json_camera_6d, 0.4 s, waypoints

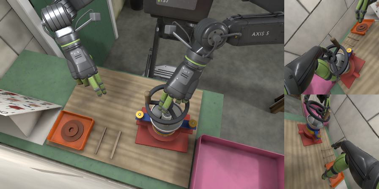R -166 -52 634, 4 47 88, 49 76 -43, 96, tips 15 -12 123, 24 106 124, 6 106 125, -10 41 67, -21 40 59. L 96 8 578, 3 45 89, 61 -72 34, 82, tips 16 0 125, 24 -98 127, 5 -96 125, -10 -42 56, -22 -41 51. Base. Camera 787, -3 -46 -89
{"right": {"position": [-0.166, -0.052, 0.634], "rotation": [0.872, -0.448, 0.196, 0.487, 0.762, -0.427], "gripper": 0.096, "thumb": [0.015, -0.012, 0.123], "index": [0.024, 0.106, 0.124], "middle": [0.006, 0.106, 0.125], "ring": [-0.010, 0.041, 0.067], "little": [-0.021, 0.040, 0.059]}, "left": {"position": [0.096, 0.008, 0.578], "rotation": [-0.795, -0.529, 0.296, 0.606, -0.717, 0.345], "gripper": 0.082, "thumb": [0.016, 0.000, 0.125], "index": [0.024, -0.098, 0.127], "middle": [0.005, -0.096, 0.125], "ring": [-0.010, -0.042, 0.056], "little": [-0.022, -0.041, 0.051]}, "base": [0.000, 0.000, 0.000]}

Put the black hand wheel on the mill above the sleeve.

{"right": {"position": [-0.166, -0.052, 0.634], "rotation": [0.872, -0.448, 0.196, 0.487, 0.762, -0.427], "gripper": 0.096, "thumb": [0.015, -0.013, 0.123], "index": [0.023, 0.106, 0.124], "middle": [0.006, 0.106, 0.125], "ring": [-0.010, 0.041, 0.067], "little": [-0.022, 0.039, 0.059]}, "left": {"position": [0.100, 0.024, 0.580], "rotation": [-0.842, -0.466, 0.272, 0.538, -0.756, 0.372], "gripper": 0.067, "thumb": [0.016, -0.028, 0.124], "index": [0.023, -0.088, 0.128], "middle": [0.006, -0.078, 0.124], "ring": [-0.010, -0.043, 0.056], "little": [-0.021, -0.041, 0.051]}, "base": [0.000, 0.000, 0.000]}
